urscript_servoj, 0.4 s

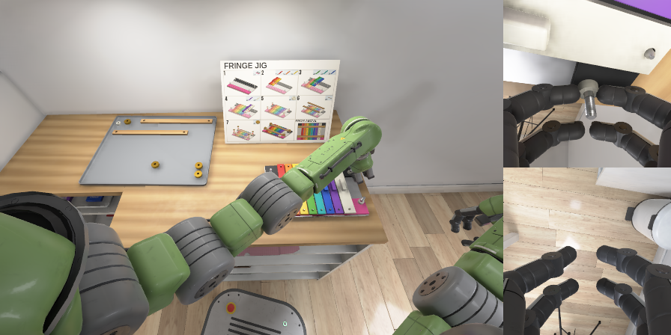R joints 40 -5 90 32 112 157 47, 423 -485 94, 0 0 -100, 91 42 0, 18, tips 18 -17 147, 18 17 146, -18 17 146, -18 -17 146. L joints -37 41 33 23 30 -86 -89, 623 -239 26, 28 -31 -91, 86 50 9, 13, tips 19 15 130, 18 -14 130, -18 -9 129, -18 10 129. Torso joints 608. Base. Camera 105 15 646, 58 14 -81, 24 -97 0
servoj([0.6965, -0.0952, 1.5627, 0.5592, 1.9521, 2.7415, 0.8194]) # right
rq_move(218) # right
set_thumb([0.018, -0.017, 0.147]) # right
set_index([0.018, 0.017, 0.146]) # right
set_middle([-0.018, 0.017, 0.146]) # right
set_ring([-0.018, -0.017, 0.146]) # right
servoj([-0.6495, 0.7225, 0.5711, 0.3928, 0.5150, -1.4934, -1.5593]) # left
rq_move(229) # left
set_thumb([0.019, 0.015, 0.130]) # left
set_index([0.018, -0.014, 0.130]) # left
set_middle([-0.018, -0.009, 0.129]) # left
set_ring([-0.018, 0.010, 0.129]) # left
set_torso([0.608])
set_base([0.000, 0.000, 0.0000])

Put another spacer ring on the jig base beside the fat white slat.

servoj([-0.6489, 0.7168, 0.5797, 0.3953, 0.5178, -1.5007, -1.5568]) # left
rq_move(232) # left
set_base([0.000, 0.000, 0.0001])
